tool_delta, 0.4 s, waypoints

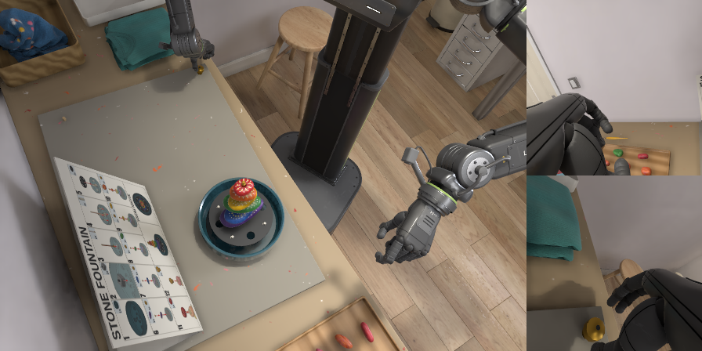R -131 1006 945, 0 100 0, 28 0 96, 43, tips 12 12 104, 20 67 105, 5 67 105, -8 34 55, -18 33 50. L 249 689 237, -50 85 -14, 30 33 90, 20, tips 13 -16 91, 14 -62 91, 5 -37 62, -9 -34 56, -18 -33 50. Base. Camera 1068, 6 88 48, 100 -7 0

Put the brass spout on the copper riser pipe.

R500499528500501501487t500506500i500492500m500492500r500500500l500500500 L500500500500500500501t500501500i500501500m500500500r500500500l500500500 B500500500
